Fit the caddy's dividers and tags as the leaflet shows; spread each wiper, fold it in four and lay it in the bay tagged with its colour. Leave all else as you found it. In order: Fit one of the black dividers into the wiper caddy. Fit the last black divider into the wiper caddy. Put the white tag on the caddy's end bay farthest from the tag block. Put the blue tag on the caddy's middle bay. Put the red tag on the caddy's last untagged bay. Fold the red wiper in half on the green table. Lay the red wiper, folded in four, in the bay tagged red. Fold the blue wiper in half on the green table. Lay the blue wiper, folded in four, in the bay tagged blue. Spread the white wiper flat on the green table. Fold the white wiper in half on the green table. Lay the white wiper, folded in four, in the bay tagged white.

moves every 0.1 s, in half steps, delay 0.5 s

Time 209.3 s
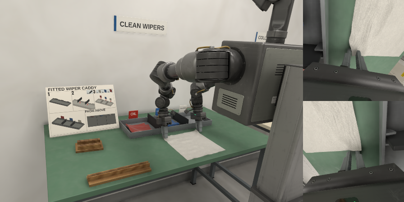C516 R588643572513595472457531585014e618542555 L528643542513595473542470414016e513540510

R525430462517500510500 L518432457519500509500
R534444431516500508500 L537446431516500508500e431452463
R539462410513498508500 L551464416512500506500
R542478398509498506500 L558478406511500505500
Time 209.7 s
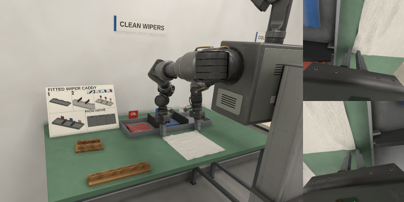C516 R586640577511597480457523587016e619540557 L525640547510597480543478413016e511538510

R542482398509500506500 L559480408511502505500
R540486405508500504500 L555482416508502504500
R535486418507498503500 L546486427505500504500e507494507
R521492450 L529492454503500500500
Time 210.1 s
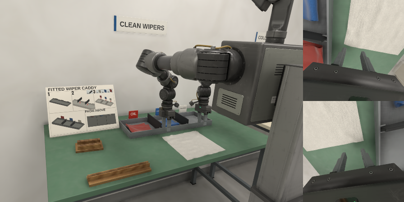C516 R591628568504600492456509589044e638528568 L530628537503600492544492411044e495526504

R509498481500500500500
hold
hold
R500500500
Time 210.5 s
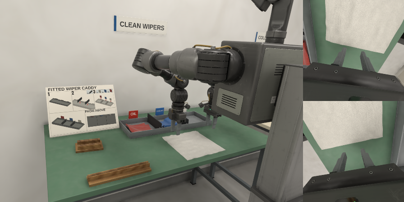C516 R599624548500600499455501589044e648527570 L541624519500600500544500410044e491525501

R498508497 L502508499
R491526494 L502528499
R481546491500498500500e476532490 L502550499500498500500
R476562490e471542487 L502564499498496501500
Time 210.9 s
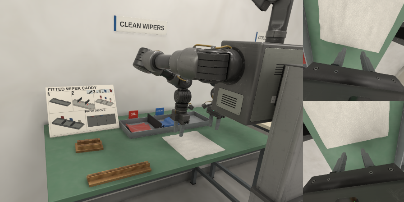C516 R601624544500600500455500589044e648527570 L543623515500600501544501410044e492524501

R474566492500498500500 L500568500
R483564493 L499562498
R489554495 L500552497
R496542498 L502540499
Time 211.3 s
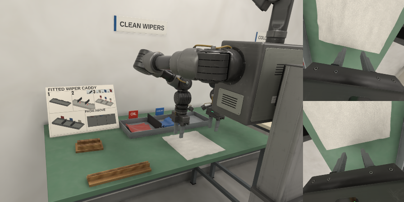C516 R600627543500600500455500589044e647529570 L543627515500600501544501410044e492526501

R499528498 L502528499
R502514499
hold
hold
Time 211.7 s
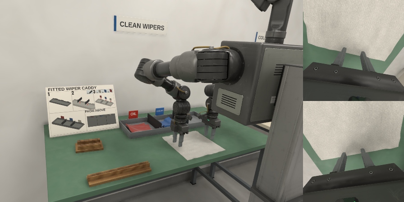C516 R595640542500600500454500589044e641538567 L543640515499600500546500411044e494536501

R501506502500500500490 L500506500500500500490
R501506502500500500490 L500506500500500500490
R500506500500500500490 L500506500500500500490
R500506500500500500490 L498506501500498500490
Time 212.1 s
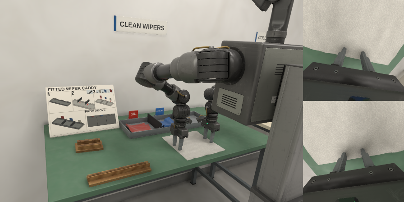C516 R595644542500600500454500589044e641542566 L543644515499600500546500411044e495541500

R501506502500500500490 L498506501500500500490
R501506502500500500490 L498506501500500500490
R501506502500500500490 L497506500500500500490
R501506502500500500490 L497506500500500500490
R501506502500500500490 L497506500500500500492
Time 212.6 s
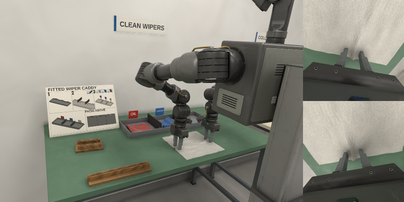C516 R595644542500600500454500589034e641542566 L543644515499600500546500411034e495541500

R501506502500500500490 L497506500500500500492
R501506502500500500490
R501506502500500500492
R501506502500500500495
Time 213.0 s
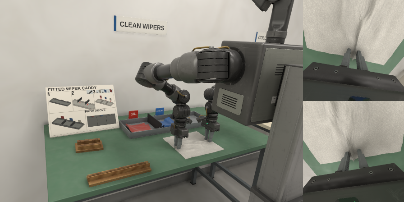C516 R595644542500600500454500589025e640542565 L543644515499600500546500411015e495541500

hold
hold
hold
hold
